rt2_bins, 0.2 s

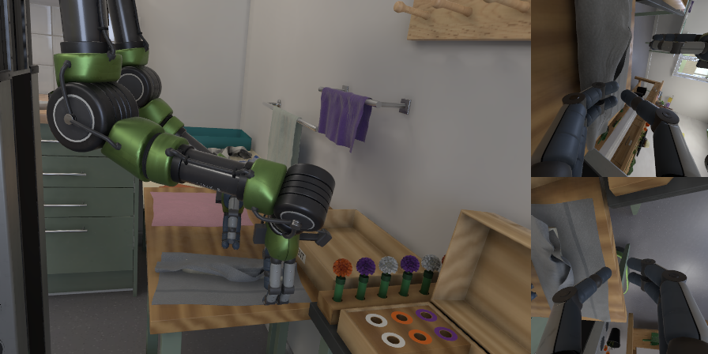R 402 -290 59, 0 15 -99, -1 -99 -15, 21, tips 0 -20 146, 12 19 147, -12 19 147. L 358 -101 65, -14 -83 -54, -9 -53 84, 3, tips 0 11 145, 12 -10 147, -12 -9 146. Camera 199 -919 455, 25 93 -28, 97 -23 10

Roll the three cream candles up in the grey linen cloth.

0 128 127 128 127 128 129 211 128 128 128 128 128 128 128 128 128 128 128 128 126 129 128 249 128 128 128 128 128 128 128 128 128
